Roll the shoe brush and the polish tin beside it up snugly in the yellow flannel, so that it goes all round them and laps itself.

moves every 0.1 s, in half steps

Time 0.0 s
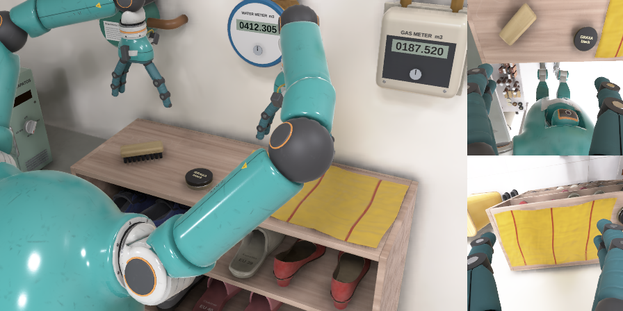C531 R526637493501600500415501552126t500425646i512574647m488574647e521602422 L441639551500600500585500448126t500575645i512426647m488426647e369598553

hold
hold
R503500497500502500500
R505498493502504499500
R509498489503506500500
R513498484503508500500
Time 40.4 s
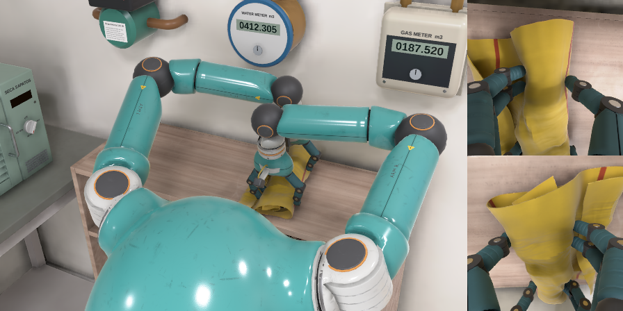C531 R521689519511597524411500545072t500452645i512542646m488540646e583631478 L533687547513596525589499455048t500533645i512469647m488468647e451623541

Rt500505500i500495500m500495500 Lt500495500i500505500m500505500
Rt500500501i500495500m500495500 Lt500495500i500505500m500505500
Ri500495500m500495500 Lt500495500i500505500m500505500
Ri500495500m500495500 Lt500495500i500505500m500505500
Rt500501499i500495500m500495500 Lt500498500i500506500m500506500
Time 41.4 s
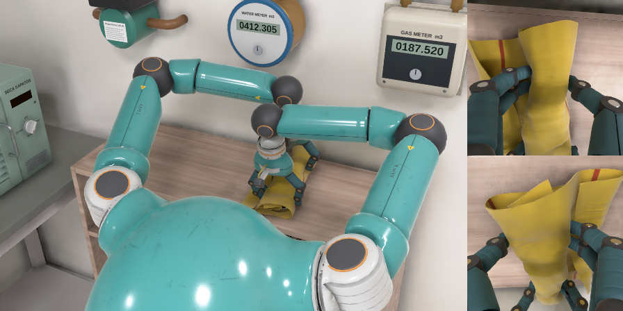C531 R521689519511597524411500545068t500449645i512534647m488533647e583631478 L533687547513596525589499455041t500534646i512476647m488475647e451623541

Rm500495500 Lt500499500i500507499
Rm500494500 Lt500499500i500507499m500506499
Ri500494499 Li500507499m500506499
Ri500493499m500494499 Lt500499499i500507499m500506499
Rm500498499 Li500507499m500506499
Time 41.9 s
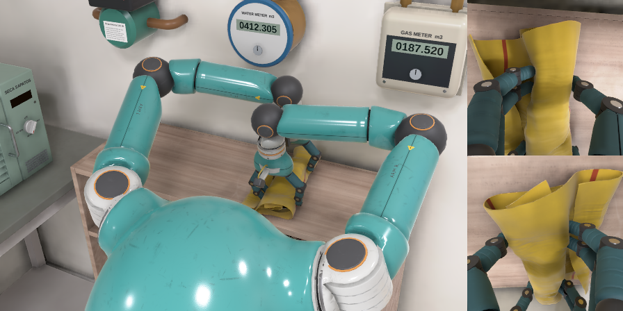C531 R521689519511597524411500545068t500447645i512532647m488532647e583631478 L533687547513596525589499455041t500538646i512480647m488479647e451623541

R500490500 L500490500t500499499i500507499
R498472501t500508501i500496499m500496499 L498472501t500499500i500507499m500506500
R495452504t500513500i500492498m500492498 L497452502t500499500i500507499e493474490
R494440505t500519500i500488497m500488498 L494438502t500499500i500507499m500506500
R488436507 L488436504t500499500i500507499m500507499
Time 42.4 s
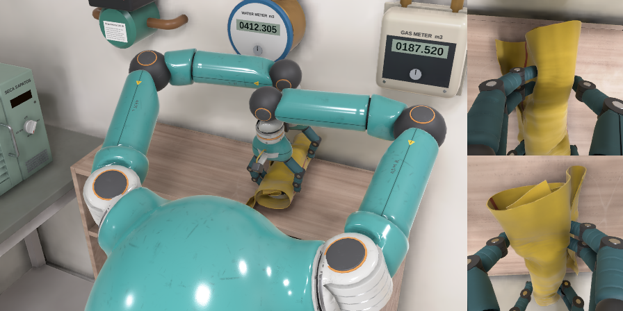C531 R520678520511597523411499545066t500449645i512532647m488532647e582626477 L532676548514596525589499455039t500541646i512485648m488484648e449619539

R478446511499500498500 L482446509t500499500i500508499m500507499
R466474518 L467474516t500499500i500508499m500508499
R452510523 L455510523t500499500i500508499
R446532527 L448534528t500500499i500509499m500508499
R444536529 L447536529i500509499m500508499
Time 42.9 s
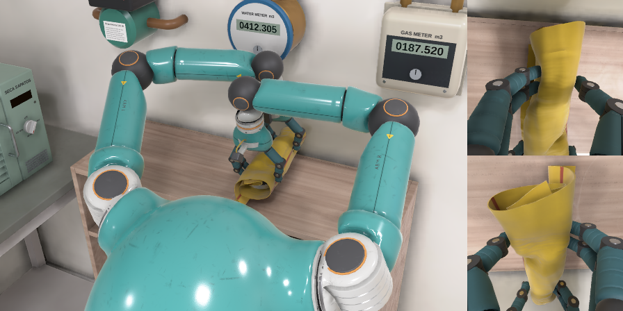C531 R508677526512597523411500545066t500449645i512533647m488532647e571624482 L521676553513596525589499455039t500546645i512490649m488490648e440619540

R447534526 L447534526t500499500i500510498m500508499
R448532523e450512519 L451532524t500499500m500509498e448510501
R454532521 L455530523t500497501i500507497m500505498
R460530520 L461528521t500490500i500509495m500508496
R471526514 L472526516t500484500i500512494m500511495
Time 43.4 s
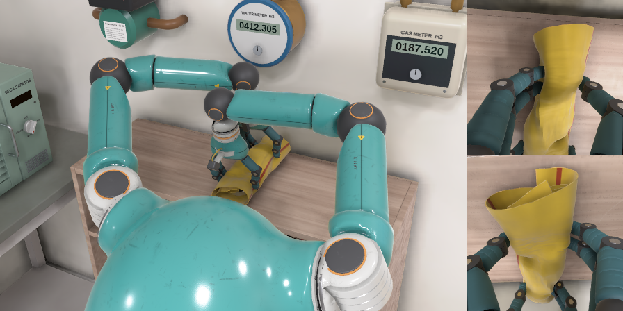C531 R496686532512597523411500545066t500449645i512533647m488532647e557629487 L509684559514596525589499455038t500550645i512495648m488494648e427623541

R483524507 L484524509t500481499i500514494m500512494
R494516502 L494516502i500513494
hold
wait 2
Rt500517500i500488498m500489498 L500508500t500482499i500510495m500509496
R500500500t500509501i500499500m500500501 L502506499t500489500i500492500m500492501
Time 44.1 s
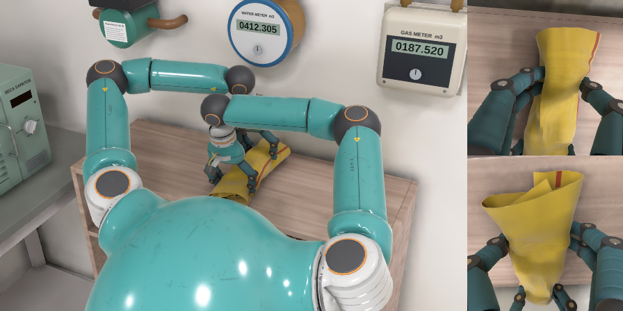C531 R494689532512596523411500545066t500449645i512533647m488532647e555631488 L508685560514596525589498455038t500550645i512495648m488494647e425624541

R502498499t500497501i500517501m500518501 L503504498t500501500i500470502m500465502
R502496499500500500500t500489500i500526499m500527499 L505500496t500508500i500456500m500459501
R499484498t500487499i500525498m500525498 L504486495t500512500m500460498
R498470494t500492499i500514498m500514498 L498472491i500474497m500477497
R495454484503500498500t500498500i500505499m500505499 L492458486t500503500
